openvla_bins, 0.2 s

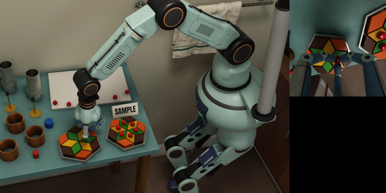R -210 130 1538, -8 70 71, 84 43 -34, 13, tips 0 -15 132, 12 7 133, -13 7 133. Base. Camera 1248, 8 -71 -70

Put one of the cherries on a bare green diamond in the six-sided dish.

127 140 132 127 129 129 0 128 128 128 128 128 128 128 128 128 128 128 128
